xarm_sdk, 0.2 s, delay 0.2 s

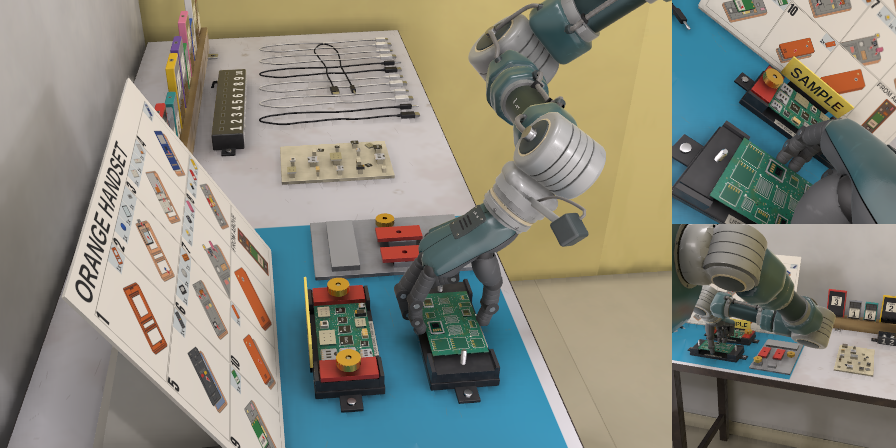R 447 48 32, 1 1 -100, 100 -1 1, 59, tips 15 10 124, 23 84 125, 6 85 125, -10 41 61, -21 40 56. Base. Camera 631 740 616, -7 -84 -54, -100 9 -2
arm.set_servo_cartesian([446.7, 48.0, 32.4, 179.5, -0.4, 89.5])
arm.set_gripper_position(523)
arm.move_thumb(15.3, 10.3, 124.3)
arm.move_index(23.3, 84.1, 125.1)
arm.move_middle(6.2, 84.6, 125.0)
arm.move_ring(-9.8, 40.9, 61.0)
arm.move_little(-21.3, 39.6, 55.5)
base.move(0.0, 0.0, 0.0)

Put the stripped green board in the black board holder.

arm.set_servo_cartesian([445.8, 49.1, 27.8, 179.5, -0.4, 89.4])
arm.set_gripper_position(392)
arm.move_thumb(15.0, 14.4, 124.2)
arm.move_index(23.8, 81.4, 125.0)
arm.move_middle(6.2, 83.0, 124.9)
arm.move_ring(-10.0, 41.0, 61.1)
arm.move_little(-21.0, 39.6, 55.5)
